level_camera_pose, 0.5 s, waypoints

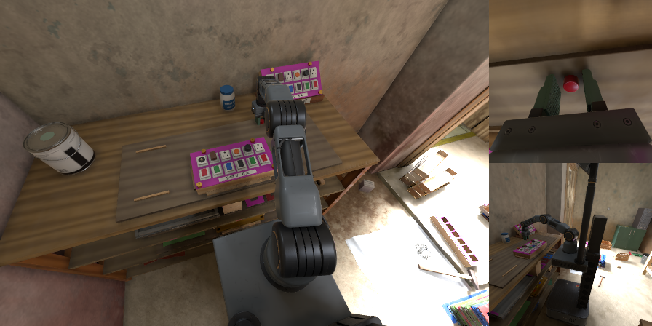R 84 646 710, -1 100 0, 94 1 34, 35. Base. Camera 677, 0 82 57, 100 0 0
R521662428499600500594501534035 B500500500

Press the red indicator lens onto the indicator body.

R521662428499600501594501534000
